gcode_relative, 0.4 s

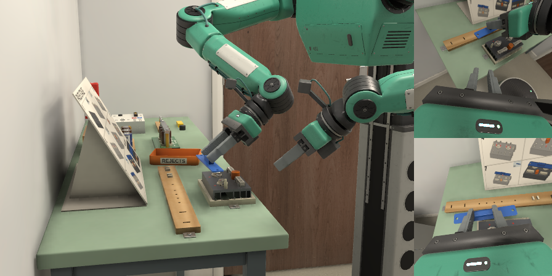R 566 94 116, 76 -16 -63, -21 -98 -1, 43. L 481 265 125, 40 -62 -68, -84 -55 1, 22. Base. Camera 1067 1077 388, -44 -87 -21, -89 45 -1

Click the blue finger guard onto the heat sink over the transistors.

T1 G91 G1 X-43.9 Y-35.3 Z-14.0 A-0.2 B0.1 C-3.4 S33.0
